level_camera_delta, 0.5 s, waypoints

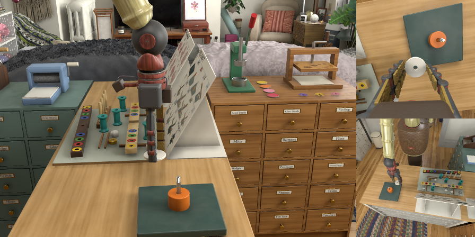R -66 435 902, 0 100 0, -7 0 -100, 54. Base. Camera 574, 0 37 93, 100 1 0

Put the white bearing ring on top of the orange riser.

R557498422499485500490 B500500500
